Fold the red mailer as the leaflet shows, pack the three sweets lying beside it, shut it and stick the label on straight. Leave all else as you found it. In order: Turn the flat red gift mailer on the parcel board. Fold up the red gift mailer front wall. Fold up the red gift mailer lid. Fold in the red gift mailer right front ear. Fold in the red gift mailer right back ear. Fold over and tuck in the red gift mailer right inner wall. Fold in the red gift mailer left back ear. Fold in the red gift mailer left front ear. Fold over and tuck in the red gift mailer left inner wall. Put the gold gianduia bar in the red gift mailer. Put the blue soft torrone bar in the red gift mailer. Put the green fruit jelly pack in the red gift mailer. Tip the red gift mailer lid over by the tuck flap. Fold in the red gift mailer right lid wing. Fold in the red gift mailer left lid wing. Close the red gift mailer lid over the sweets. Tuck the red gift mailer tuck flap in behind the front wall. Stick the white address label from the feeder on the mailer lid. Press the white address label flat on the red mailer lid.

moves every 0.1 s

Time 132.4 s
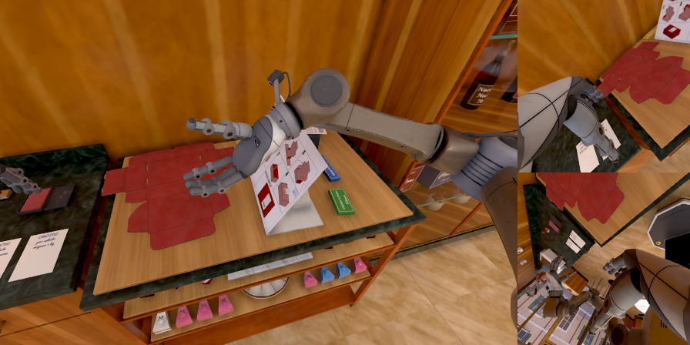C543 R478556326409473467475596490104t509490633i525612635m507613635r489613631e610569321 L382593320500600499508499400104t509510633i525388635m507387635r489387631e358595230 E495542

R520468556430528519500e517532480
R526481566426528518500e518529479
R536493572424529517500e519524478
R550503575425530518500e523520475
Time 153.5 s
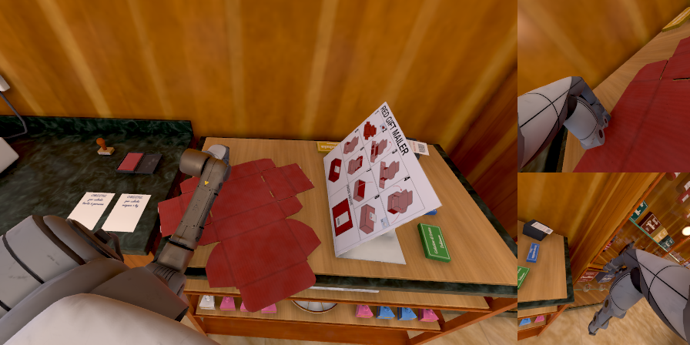C545 R667574271513598516561479577104t509490633i525612635m506613635r489613631e644565161 L472658413507595529475530408000t523452587i519450634m507453580r490457571e446643294 E533545

L486501473499504500500
L485501473500504500500
L484501474500504499500i500499500
L483501474499504499500
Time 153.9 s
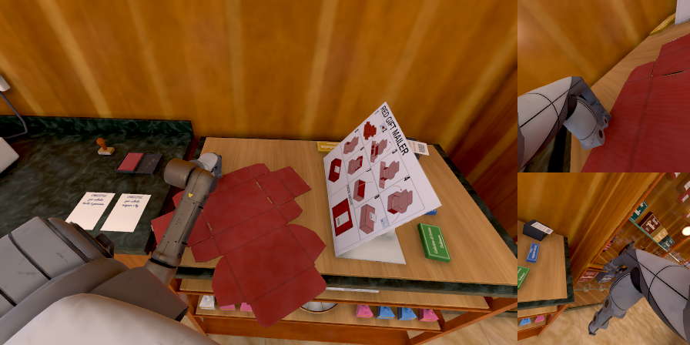C545 R667574271513598516561479577104t509490633i525612635m506613635r489613631e644565161 L465658400510595528469530410000t522453587i519451634m507453580r490457571e437644284 E533545

L483501475499504500500
L483501475500504500500
L482501475500504500500
L481501476499504500500
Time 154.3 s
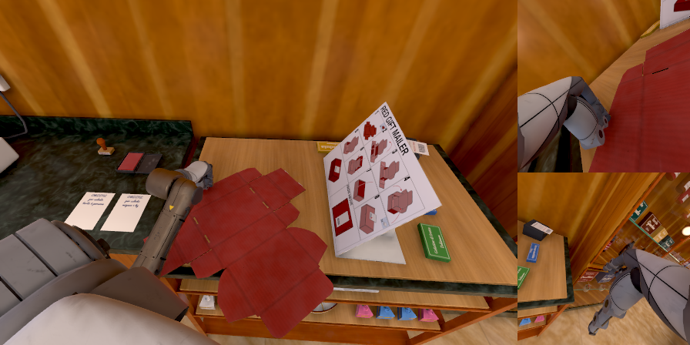C545 R667574271513598516561479577104t509490633i525612635m506613635r489613631e644566161 L459658390511595528464530412000t522453587i519450634m507453580r490457571e427644274 E533545

L481501476499504500500e478495479
L480501477500505500500e478493478
L479501477500504499500
L479501477500504499500i499499500
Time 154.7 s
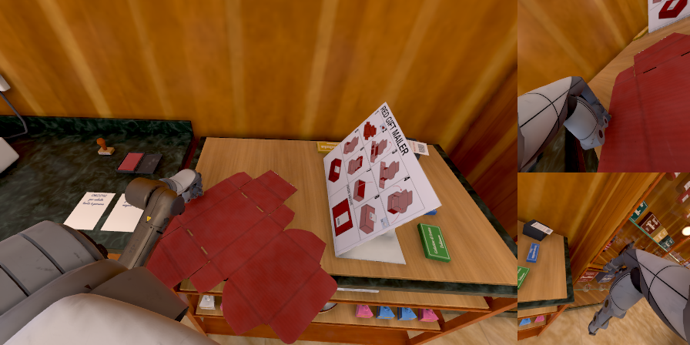C545 R667574271513598516561479577104t509490633i525612635m506613635r489613631e644566162 L451658379513595527458530414000t522453587i519450634m507453580r490457571e418641264 E533545

L479501478500504500500
L478501478499504500500i499498500
L477501479499504500500
L477501480500504500500
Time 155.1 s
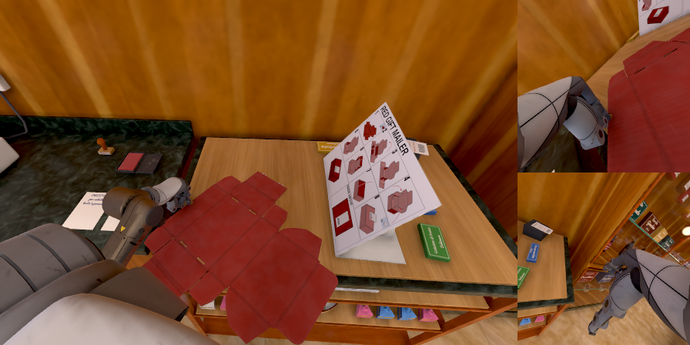C545 R667574271513598516561479577104t509490633i525612635m506613635r489613631e645566162 L443658370514596526453529417000t522453587i519450634m507453580r490457571e407635255 E533545

L481501483500503500500i499498500
L485499487500503500500i499497500e486490488
L490493494499503500500
L494486500499503500500i499496501
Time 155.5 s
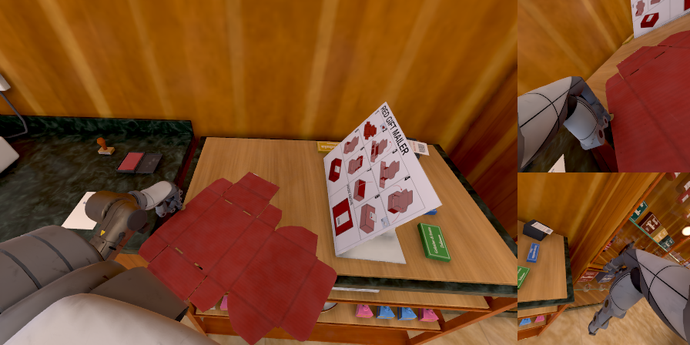C545 R667574272513598516561479577104t509490633i525612635m506613635r489613631e645565162 L438656366515596524449529419000t522453587i519450634m507453580r490457571e400630250 E533545

L496479504498504501500i500498501
L497476503498505501500i500499500
L498483502i500498501
L498494500499501500500i500499500
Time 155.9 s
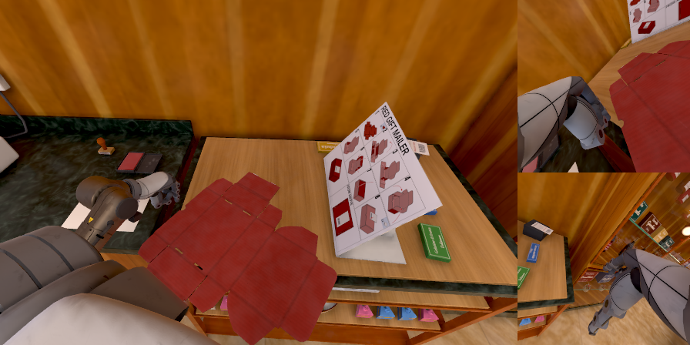C545 R667574271513598516561479577104t509490633i525612635m506613635r489613631e645565162 L437649366515596521444526421000t523452587i519448634m507453580r490457571e393625254 E533545

hold
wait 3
L499499499
L498499499
hold
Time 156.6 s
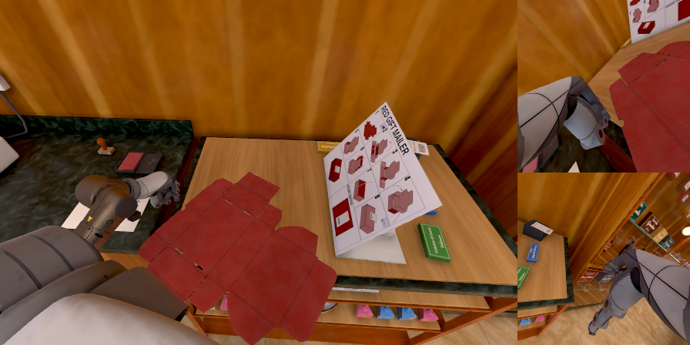C545 R667574272513598516561479577104t509490633i525612635m506613635r489613631e645565162 L437649366515597521444526421000t523452587i519448634m507453580r490457571e392624255 E533545

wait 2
Lt500500502i499497501
Lt498501516i499482504m499499512r500501505
Lt494517539i500463505m498488534r499498528
Lt488546543i502456501m499457549r498477552
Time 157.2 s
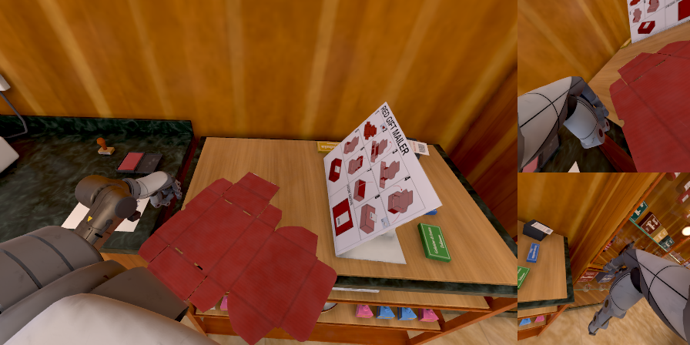C545 R667574272513598516561479577104t509490633i525612635m506613635r489613631e645565162 L437649366515597521444526421000t520455607i518428639m506451597r490459582e392624255 E533545

Lt489552527i505465498m500444540r498441551
Lt493538507i506475496m502456517r500434528
Lt497517498m501478501
Lm501488499r501482498
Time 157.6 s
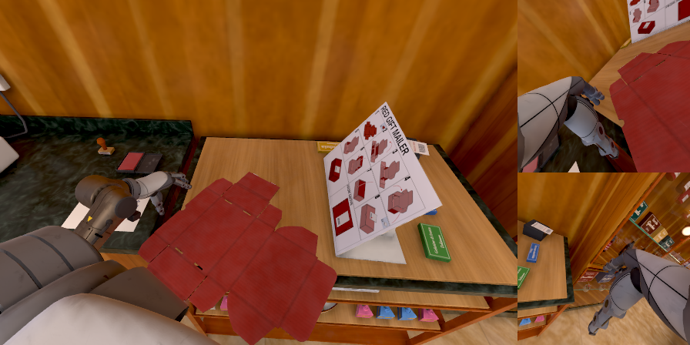C545 R667574272513598516561479577104t509490633i525612635m506613635r489613631e645565162 L437649366515597521444526421098t509507634i524390636m506395635r488392633e392624255 E533545

Lt500503499
hold
R499497499 L499497500
R499490499e500491500 L499491500e502493500
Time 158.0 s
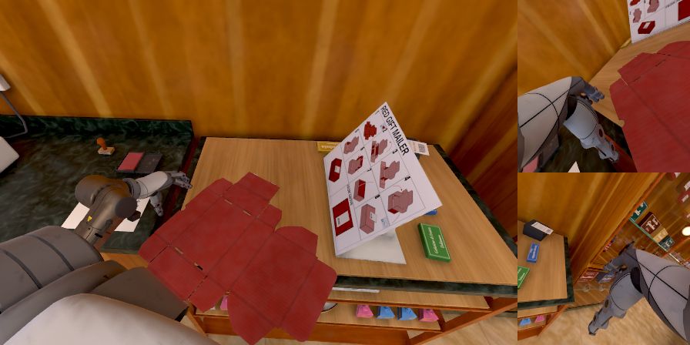C545 R667574271513598516561479577104t509490633i525612635m506613635r489613631e645565162 L437649366515597521444526421104t509510633i524389635m507388635r488387631e392624255 E533545

R499482499e500483500 L499483499e503484500
R499475499e500477501 L500476499e501478500
R499473499e501475501 L499473499e498477501
R499474499e501476501 L499475499e498478501
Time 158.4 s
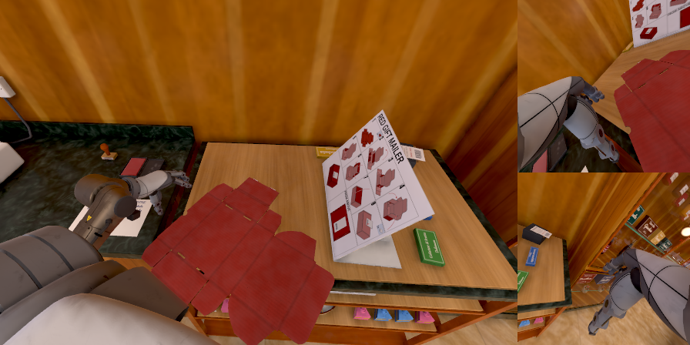C545 R667573271513598516561479577104t509490633i525612635m506613635r489613631e645563162 L437648367515597521444526421104t509510633i524389635m507388635r489387631e392623255 E533545

R499478499e500480501 L499479499e500480500
R499483499e500483500 L499483500e502481500
R499489499e499487499 L499489500e503484499
L500496499e502493499
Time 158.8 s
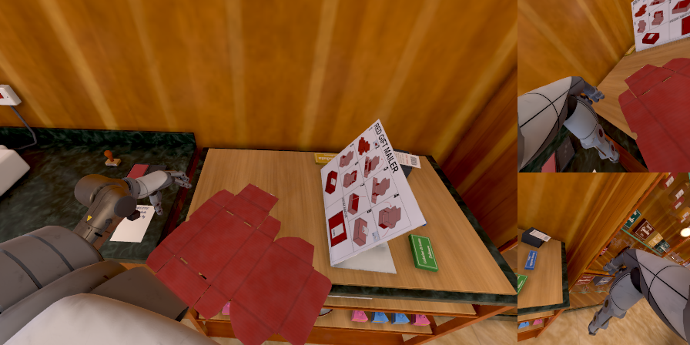C545 R667574271513598516561479577104t509490633i525612635m506613635r489613631e645566162 L437649367515597521444526421104t509510633i524389635m507388635r489387631e392624255 E533545

hold
hold
hold
hold
